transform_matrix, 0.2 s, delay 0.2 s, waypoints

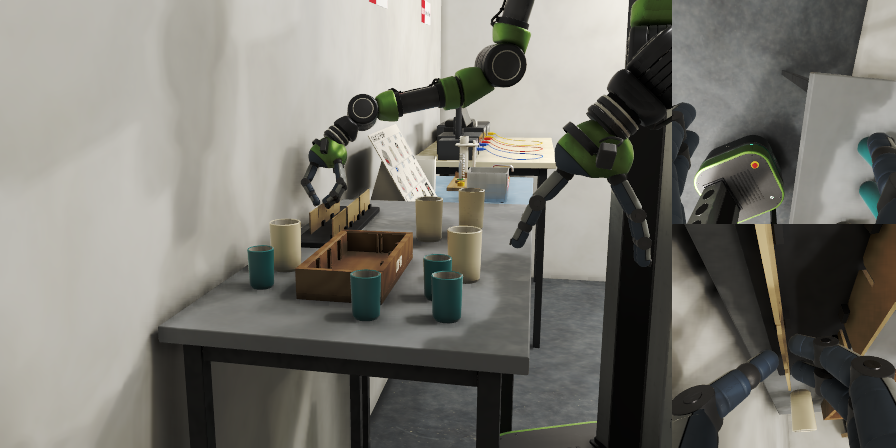R 620 -185 70, 23 49 -84, -90 43 1, 8, tips 0 -13 145, 12 12 147, -12 12 147. L 426 589 137, 13 5 -99, 89 -44 10, 126, tips 0 75 145, 12 -74 147, -12 -74 147. Base. Camera 883 1370 355, -18 -96 -21, -98 19 -2
right matrix: -0.363 -0.903 0.230 0.620 -0.756 0.430 0.494 -0.185 -0.545 0.005 -0.838 0.070; gripper: 0.008; thumb: 0.000 -0.013 0.145; index: 0.012 0.012 0.147; middle: -0.012 0.012 0.147
left matrix: 0.430 0.893 0.132 0.426 0.897 -0.439 0.046 0.589 0.099 0.099 -0.990 0.137; gripper: 0.126; thumb: 0.000 0.075 0.145; index: 0.012 -0.074 0.147; middle: -0.012 -0.074 0.147
base: 0.000 0.000 0.000

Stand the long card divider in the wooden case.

right matrix: -0.364 -0.902 0.231 0.622 -0.756 0.431 0.493 -0.186 -0.545 0.005 -0.839 0.054; gripper: 0.000; thumb: 0.000 -0.006 0.145; index: 0.012 0.006 0.147; middle: -0.012 0.006 0.147
left matrix: 0.430 0.893 0.133 0.426 0.897 -0.439 0.047 0.589 0.100 0.099 -0.990 0.137
